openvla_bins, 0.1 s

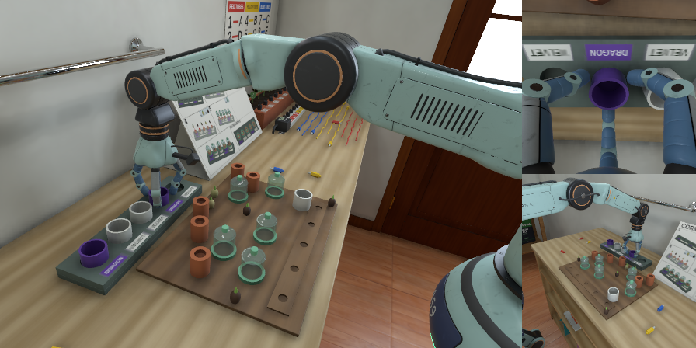R -239 47 747, -10 86 49, -74 26 -62, 51, tips 0 -34 146, 28 16 146, -30 16 146. Base. Camera 481, 11 -86 -49

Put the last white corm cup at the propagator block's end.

128 128 128 128 128 128 103 128 128 128 128 128 128 128 128 128 128 128 128
